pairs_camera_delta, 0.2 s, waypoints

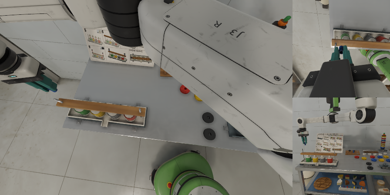R -352 -39 389, 0 37 93, 99 -13 5, 15. Base. Head -24 69. Camera 583, 0 -36 -93

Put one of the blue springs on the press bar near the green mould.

position x=-25 y=+15 z=-2 rotation rx=+0.4 ry=-0.3 rz=+0.2 grip=-5 | base forward=+0 left=+0 turn_left=+0.0 | head pan=+0.7 tilt=-0.1
